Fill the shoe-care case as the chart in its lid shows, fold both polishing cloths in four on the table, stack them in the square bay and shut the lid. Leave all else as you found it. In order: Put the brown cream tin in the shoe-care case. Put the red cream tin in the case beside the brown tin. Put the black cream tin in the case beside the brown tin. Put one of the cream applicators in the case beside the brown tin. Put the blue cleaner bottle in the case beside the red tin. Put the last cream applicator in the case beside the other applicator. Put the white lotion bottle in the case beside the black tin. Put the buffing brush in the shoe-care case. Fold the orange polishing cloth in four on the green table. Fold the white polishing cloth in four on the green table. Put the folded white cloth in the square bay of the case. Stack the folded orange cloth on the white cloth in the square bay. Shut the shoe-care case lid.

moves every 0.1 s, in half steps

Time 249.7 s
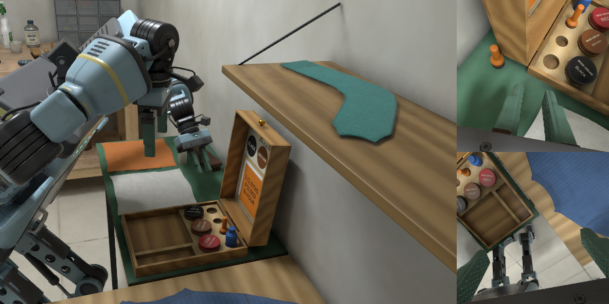C526 R467602466500600501493501400110e420584417 L492674565538577448419500441024e439622662

L566522539500516500500e494506507
L573524529500514500500
L566530508500512500500
L555534491
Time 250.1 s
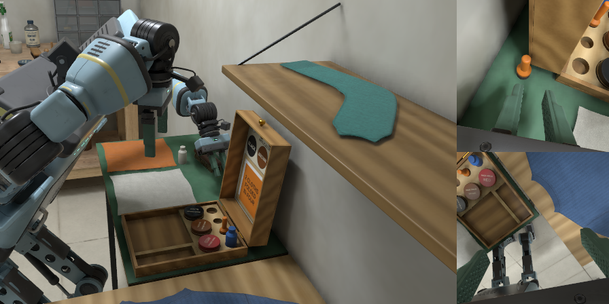C526 R467602466500600501493501400110e420584416 L506680569532576444414500449024e441624661

L540528482
L527518485
L513508491
hold
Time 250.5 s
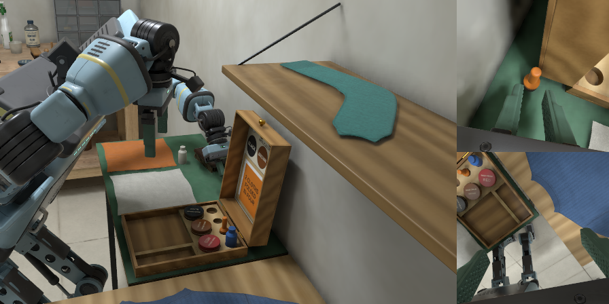C526 R467602465500600501493501400110e420584416 L511684566533576444414500449024e446626656

hold
hold
L501504496
L504508493502502501500
L508512488
